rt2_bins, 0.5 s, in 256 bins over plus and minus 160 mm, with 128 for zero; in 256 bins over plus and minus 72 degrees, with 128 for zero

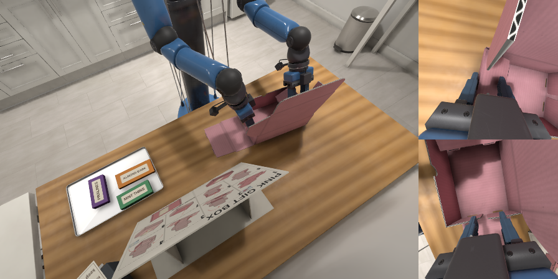R 501 -49 84, 12 32 -94, 99 -14 8, 48. L 529 170 81, 51 -9 -85, -9 -99 5, 45. Base. Camera 812 -344 692, -45 19 -87, 49 87 -6

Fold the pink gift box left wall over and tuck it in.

0 128 128 128 128 128 128 123 128 128 128 129 128 128 130 128 128 128
